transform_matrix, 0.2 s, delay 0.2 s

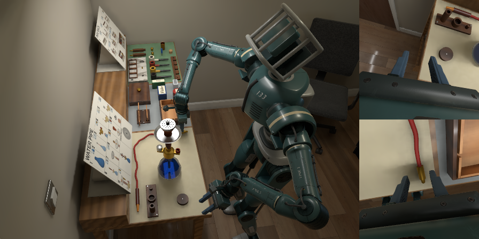R 405 -226 58, 1 1 -100, 1 -100 -1, 44. L 382 313 134, 64 3 -77, 5 -100 0, 44. Base. Camera 563 926 1291, -9 -70 -71, -99 13 0
right matrix: 1.000 0.007 0.014 0.405 0.007 -1.000 0.008 -0.226 0.014 -0.008 -1.000 0.058; gripper: 0.044
left matrix: 0.767 0.049 0.640 0.382 0.038 -0.999 0.032 0.313 0.640 0.000 -0.768 0.134; gripper: 0.044
base: 0.000 0.000 0.000

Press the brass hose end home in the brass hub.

right matrix: 1.000 -0.002 0.014 0.400 -0.002 -1.000 0.008 -0.230 0.014 -0.008 -1.000 0.026
